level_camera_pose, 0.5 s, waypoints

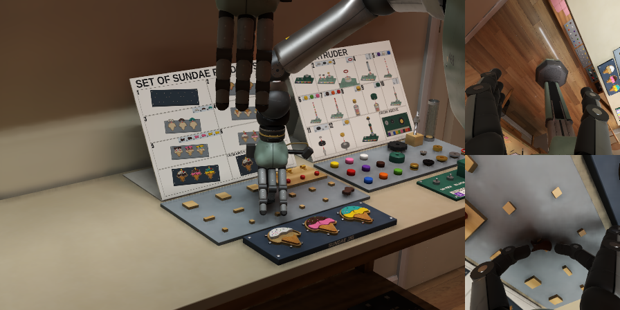R 111 740 1664, 1 100 -1, 5 -1 -100, 35, tips 0 -27 129, 23 101 131, 0 26 131, -23 102 129. L 23 258 935, 0 100 0, 4 0 100, 126, tips 0 76 145, 23 -74 147, 0 -74 147, -23 -74 147. Base. Camera 765, 1 36 93, 100 -4 0
R528685666501600499505499400035t500500500i500500500m500500500r500500500 L506565484500600500504500600126t500500500i500500500m500500500r500500500 B500500500

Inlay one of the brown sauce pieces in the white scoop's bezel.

R528686666500600499505499400028t500506500i500502499m500496500 L506564484500600500504500600126
